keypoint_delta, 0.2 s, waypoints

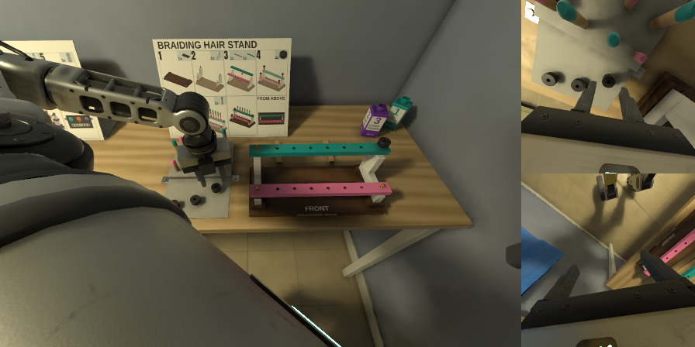R 303 199 17, 0 100 0, -80 0 60, 110. L -128 432 309, 0 100 0, 96 0 28, 42. Base. Head 37 53. Camera 491, 0 79 61, 100 0 0

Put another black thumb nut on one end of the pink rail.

R500500500 L500516500500500500500500500 B500500500 E499499
